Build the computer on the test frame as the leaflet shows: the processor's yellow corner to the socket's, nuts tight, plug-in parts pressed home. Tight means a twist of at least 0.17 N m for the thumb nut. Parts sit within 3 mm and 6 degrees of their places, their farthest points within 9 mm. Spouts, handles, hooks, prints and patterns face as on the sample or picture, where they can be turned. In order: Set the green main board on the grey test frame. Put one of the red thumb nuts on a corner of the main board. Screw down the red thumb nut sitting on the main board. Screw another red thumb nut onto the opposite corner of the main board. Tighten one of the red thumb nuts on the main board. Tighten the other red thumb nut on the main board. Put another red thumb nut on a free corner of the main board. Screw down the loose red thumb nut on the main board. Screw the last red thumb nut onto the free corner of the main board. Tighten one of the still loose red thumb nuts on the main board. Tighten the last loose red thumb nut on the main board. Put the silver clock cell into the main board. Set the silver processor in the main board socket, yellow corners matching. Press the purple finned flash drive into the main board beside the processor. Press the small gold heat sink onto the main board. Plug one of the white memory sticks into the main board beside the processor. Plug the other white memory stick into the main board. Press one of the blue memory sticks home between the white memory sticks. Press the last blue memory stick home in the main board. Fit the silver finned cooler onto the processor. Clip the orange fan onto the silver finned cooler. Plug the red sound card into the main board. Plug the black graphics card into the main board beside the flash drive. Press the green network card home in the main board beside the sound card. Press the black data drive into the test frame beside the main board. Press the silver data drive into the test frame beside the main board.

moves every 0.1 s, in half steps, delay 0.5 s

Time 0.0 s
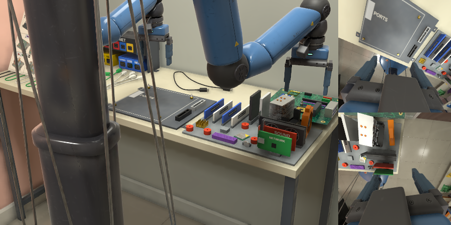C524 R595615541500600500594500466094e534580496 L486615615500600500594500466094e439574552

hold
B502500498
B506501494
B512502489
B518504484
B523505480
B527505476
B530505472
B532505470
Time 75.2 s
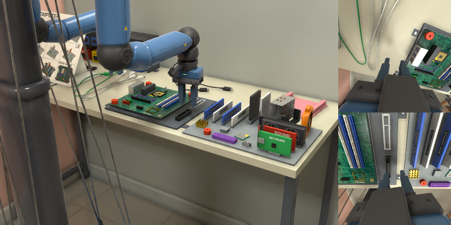C524 R517648592500600501596500472031e459581536 L447641667500600500596500473029e389581614

R508530486498492499500 L547506511500396500500
R502516497 L544506512501396498500
R500506500 L544506512501398498500
L541508510500404500500
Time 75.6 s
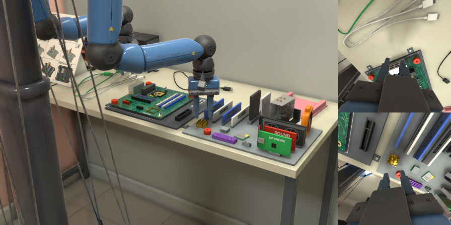C524 R527650572499600501599500512031e455581539 L458643669500600500586500551029e397579620

L534514508500420500500
L527522506501438498500
L516528505501464498500
L506528501500486500500
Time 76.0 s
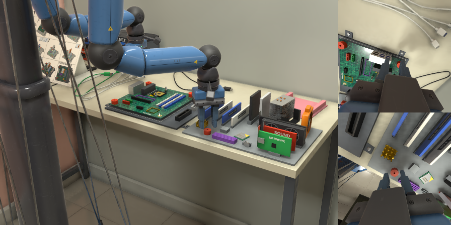C524 R528655569500600500598500518031e456581539 L468645672500600500523500597029e405576625

L502518501
L500506500
hold
L498500499
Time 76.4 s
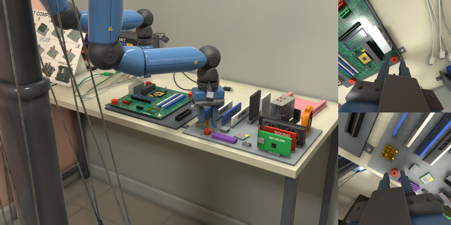C524 R528655569500600500598500518031e456581539 L475649674500600500469500595029e412573629

hold
hold
R499510502 L500508500
R499518502 L500516500
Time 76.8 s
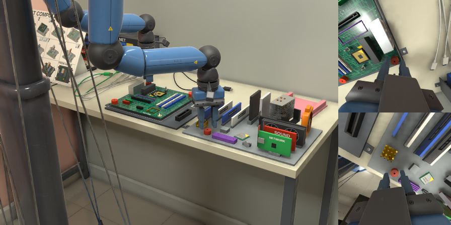C524 R528655569500600500598500518031e456581539 L476652674500600500466500594029e413573629

R500518500 L502516501499500497500
R500514500 L502512501
R500508500 L500506500
hold
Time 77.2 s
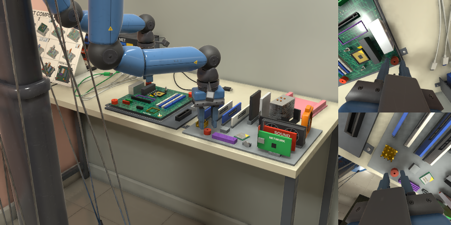C524 R528656569500600500598500518031e456581539 L476653674500600500466500594029e413572629

hold
hold
R500500500500500500484 L498500499500500500487
hold
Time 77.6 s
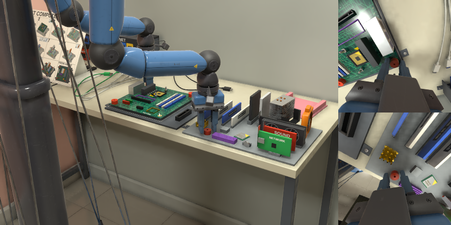C524 R528659570500600500598500518031e457581539 L476656674501600500466501594029e413572630

L500500500
hold
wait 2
R500490500 L500500500500526500500
R499476502 L501502498502574501500
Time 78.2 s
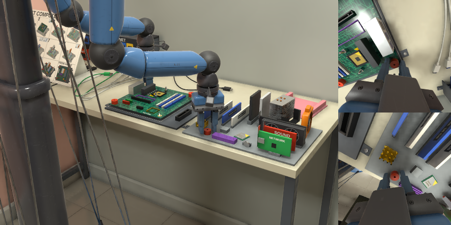C524 R528659570500600500598500518030e457581539 L476656674501600500466501594029e413572630

R493466505500488500500 L501502498502604501500
R483462513500470500500 L501502498500614500500
R471468522500450500500 L501502498500616500500
R460482530500432500500 L501502498500616500500
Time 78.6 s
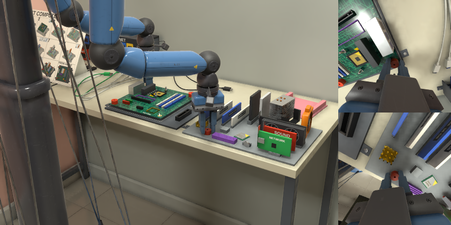C524 R528659570500600500598500518023e457581539 L476656674501600500469501595023e413572630

R455492534502422501504 L499502497500616500500
R453494538502418501500 L500502496500616500500
R453492538500418500500 L500502496500618500500
R451492537500418500500 L500502496498618499500
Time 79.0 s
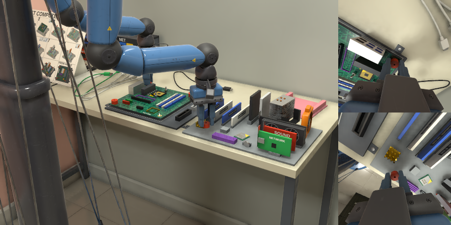C524 R526652572501600500594499533023e454581537 L476656674500600500545500589023e414572630

R451494537502420501500 L499502495498616499500
R453494538502420501500 L499502495500616500500
R453492538499418502500 L498502496500616500500
R451492537499418502500 L498502496500616500500
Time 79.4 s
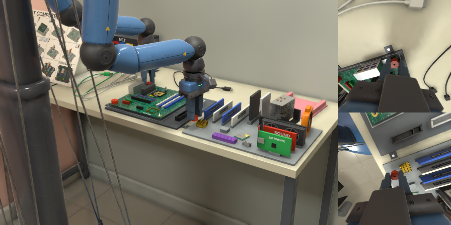C524 R515649580501600500558500581023e452580531 L476656674500600500598500521023e414572630

R451492537502418501500 L496502495500616500500
R454492536502420501500 L496502495500614500500
R456496532500428500500 L495502497499616502500
R462498529500438500500 L497502498499616502500
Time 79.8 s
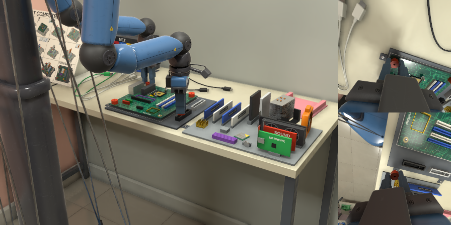C524 R505648588501600500499500600023e454579527 L476656674500600500578500437023e414572630

R472510521502452501500 L497502498500616500500
R483528513502472501500 L497502498502616501500
R492530507500488500500 L496502500502616501500
R497518501500496500500 L496502500500616500500
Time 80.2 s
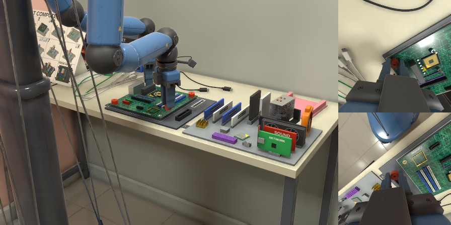C524 R494646596500600500440500580023e459580525 L476656674501600500500500400023e414572630

R500508500 L497502501500616500500
L497502501501616498500
L497502501501616498500
L497502501501616498500
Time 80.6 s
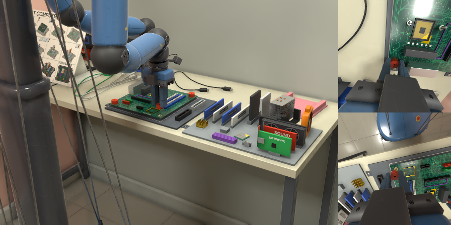C524 R489650600500600500419500558023e461580526 L476656674500600500422500438023e414572630

R500500500 L500502500500588500500
L500502500500540500500
hold
hold
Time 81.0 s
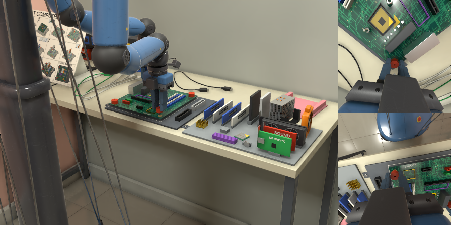C524 R489652600500600500418500558023e461580526 L476656673500600500402500522023e414572630

R500500500 L500502500500500500500
R499502502499500502500
R499506502
R500508500
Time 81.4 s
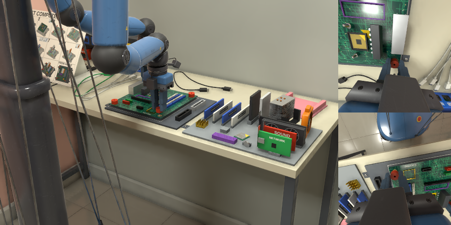C524 R489652600500600500418500558023e461580526 L476656674500600500426500567023e414572630

R500508500
R500508500
R500508500
R500508500
R502506501
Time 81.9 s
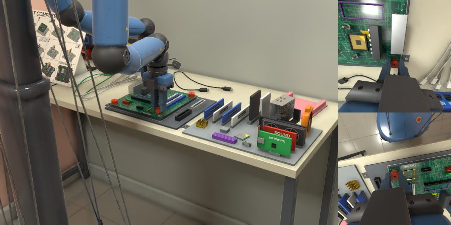C524 R489653601500600500418500558023e461580527 L476656674500600500426500568023e414572630

R502504501
R500502500
hold
hold
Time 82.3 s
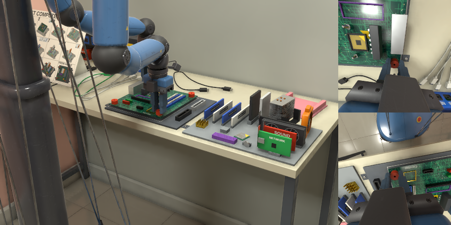C524 R489655600500600500418500558023e461580527 L476656674500600500426500568023e414572630

L500502500500498500510
L500502500500498500506
hold
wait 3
R500502500500526500500 L500496500500474500500
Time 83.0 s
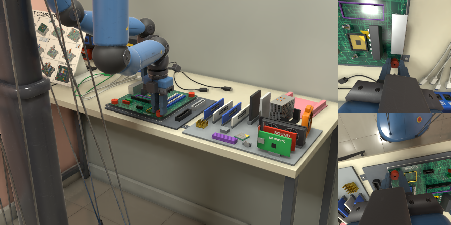C524 R489656601500600500418500558023e461580527 L476656674500600500426500568023e414572630

R500502500500574500500 L500492500500426500500
R500502500500606500500 L500492500500394500500
R500502500500616500500 L500496500500386500500
R500502500500618500500 L502500501500384500500
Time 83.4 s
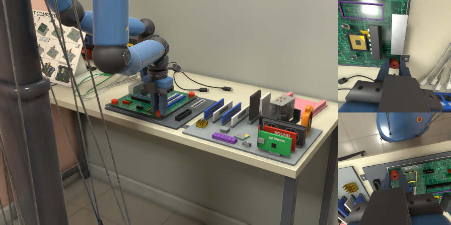C524 R489656601500600500418500558023e461580527 L476656674500600500426500567029e414572630

R500502500500618500500 L502500501500384500500
R500502500500616500500 L502500501500386500500
R500502500499616502500 L500500500500386500500
R500502500499618502500 L500498500500384500500
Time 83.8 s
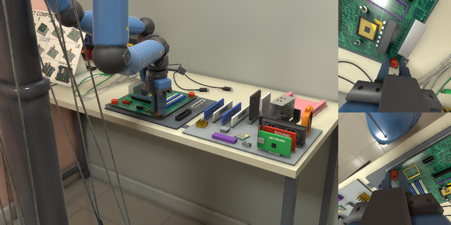C524 R489656601500600500464500593023e461580527 L476655674500600500401500514029e413572630

R500502500500618500500 L500500500499384502500
R500502500499616502500 L500500500497384501500
R500502500499616502500 L500500500500384500500
R500502500500618500500 L500500500500384500500
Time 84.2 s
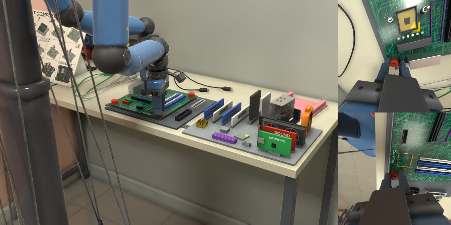C524 R489656601500600500550500586023e461580527 L476655674500600500427500432029e413572630

R500502500500618500500 L500500500500384500500
R500502500499616502500 L500500500500384500500
R500502500499616502500 L500500500500384500500
R500502500500616500500 L500500500500386500500
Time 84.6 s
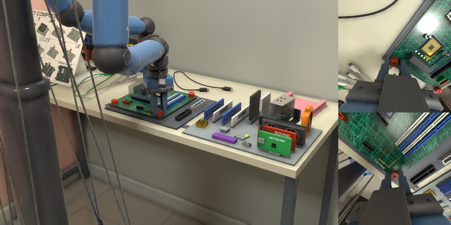C524 R489656601500600500599500515023e461580527 L476655674500600500508500400029e413572630

R500502500500616500500 L500498500500386500500
R500502500500618500500 L500498500500384500500
R500502500500618500500 L500500500500384500500
R500502500500616500500 L500500500500384500500
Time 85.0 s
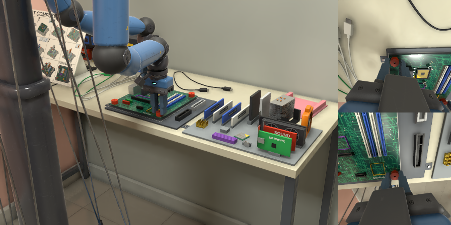C524 R489656601500600500573500432023e461580528 L476655674500600500582500443029e413572630

R500502500500616500500 L502500501500384500500
R500502500500616500500 L502500501500384500500
R500502500500616500500 L500500500500384500500
R500502500500618500500 L500502500500384500500
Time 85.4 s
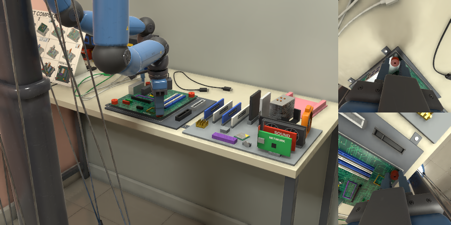C524 R489656601500600500492500400023e461580527 L476655673500600500596500528029e413572630

R500502500500618500500 L500506500500384500500
R500502500500590500500 L500506500500410500500
R500502500500542500500 L498502499500458500500
hold
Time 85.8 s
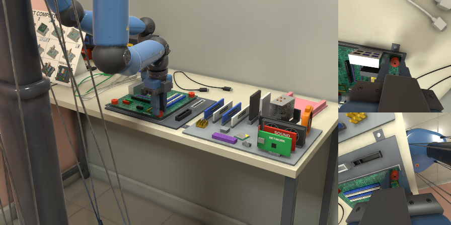C524 R489656601500600500418500443023e461580527 L476655674500600500538500592029e414572630

L500500500
hold
R500502500500500500510 L500500500500502500487
R500502500500500500506
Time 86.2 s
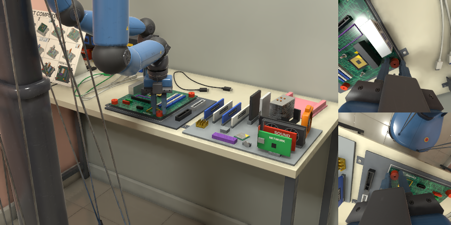C524 R489656601500600500401500513023e461580527 L476656674500600500466500594029e414572630

L500500500500500500500
hold
hold
hold
R500496500500474500500 L500500500500526500493
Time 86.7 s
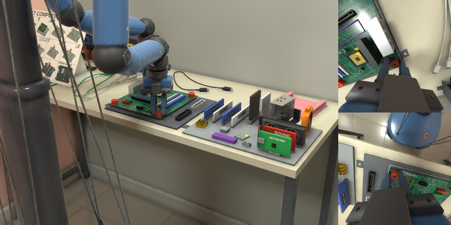C524 R489656601500600500401500515023e461580527 L476656674500600500466500594029e414572630

R500492500500430500500 L500500500500574500500
R500494500500402500500 L501500498500606500500
R500498500500394500500 L501500498500614500500
R500498500500392500500 L501500498498616499500
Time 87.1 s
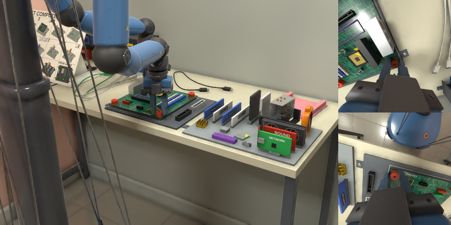C524 R489656601500600500401500515029e461580527 L476656674500600500466500594023e414572630

R501498498500392500500 L501500498500616500500
R501500498500392500500 L500500496500616500500
R501500498500394500500 L500500496500616500500
R500500500500394500500 L500500496498616499500
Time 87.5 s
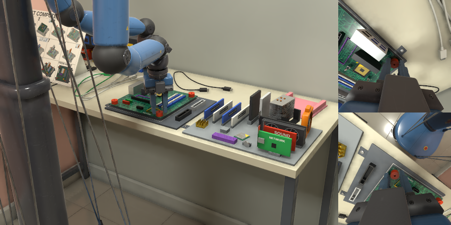C524 R489655601500600500408500460029e461580527 L476656674500600500524500597023e414572630

R498500499500392500500 L499500495498616499500
R499498497500392500500 L499500495500616500500
R499498497500392500500 L499500495500616500500
R498500499500392500500 L498500496499616502500
